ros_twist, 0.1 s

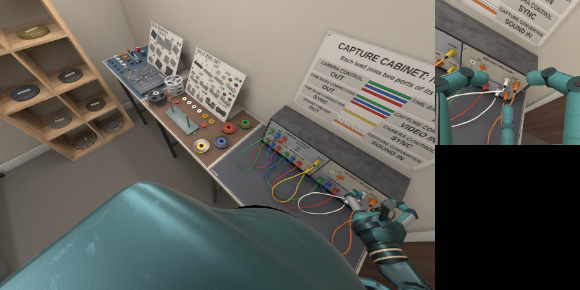R 478 -216 1129, 92 1 -39, -1 -100 -5, 59, tips 0 -37 144, 33 19 144, -33 19 144. Base. Camera 81 48 1614, 40 37 -84, 68 -73 0

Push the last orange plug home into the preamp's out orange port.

twist: {linear: {x: 0.012, y: 0.213, z: 0.119}, angular: {x: 1.20, y: 0.18, z: -0.22}}
gripper: {position: 0.060}
thumb: {thumb_x: 0.000, thumb_y: 0.000, thumb_z: 0.000}
index: {index_x: 0.000, index_y: 0.000, index_z: 0.000}
middle: {middle_x: 0.000, middle_y: 0.000, middle_z: 0.000}
cmd_vel: {linear: {x: 0.000, y: 0.000}, angular: {z: 0.00}}
